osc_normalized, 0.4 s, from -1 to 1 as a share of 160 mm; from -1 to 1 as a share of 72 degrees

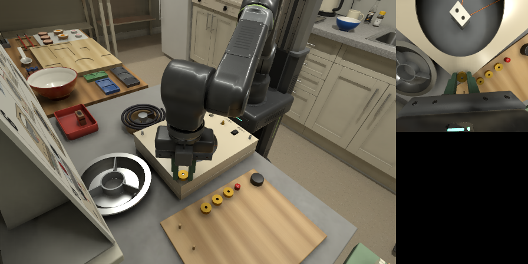R 625 250 932, 0 0 -100, -76 65 0, 22. Base. Camera 841 507 1345, -53 -55 -65, -76 65 8

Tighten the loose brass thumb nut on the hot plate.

[0.000, 0.000, 0.000, 0.000, 0.000, -0.040, 0.33, 0.000, 0.000, 0.000]
